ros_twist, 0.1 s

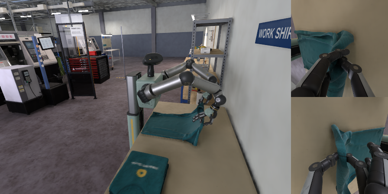R 526 -187 168, -41 0 -91, -91 1 41, 0, tips 0 -8 143, 23 78 145, 0 5 144, -23 78 145. L 523 188 164, -42 0 -91, 91 0 -42, 0, tips 0 -10 138, 23 15 139, 0 -19 153, -23 13 140. Base. Camera 424 -1321 822, -29 89 -36, 95 29 -3

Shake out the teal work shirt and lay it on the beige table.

right_twist: {linear: {x: 0.003, y: 0.000, z: -0.003}, angular: {x: 0.00, y: 0.00, z: 0.00}}
right_gripper: {position: 0.000}
right_thumb: {thumb_x: 0.000, thumb_y: 0.000, thumb_z: 0.000}
right_index: {index_x: 0.000, index_y: 0.000, index_z: 0.000}
right_middle: {middle_x: 0.000, middle_y: 0.000, middle_z: 0.000}
right_ring: {ring_x: 0.000, ring_y: 0.000, ring_z: 0.000}
left_twist: {linear: {x: 0.003, y: 0.000, z: -0.003}, angular: {x: 0.00, y: 0.00, z: 0.00}}
left_gripper: {position: 0.000}
left_thumb: {thumb_x: 0.000, thumb_y: 0.000, thumb_z: 0.000}
left_index: {index_x: 0.000, index_y: 0.000, index_z: 0.000}
left_middle: {middle_x: 0.000, middle_y: 0.000, middle_z: 0.000}
left_ring: {ring_x: 0.000, ring_y: 0.000, ring_z: 0.000}
cmd_vel: {linear: {x: -0.003, y: 0.000}, angular: {z: 0.00}}
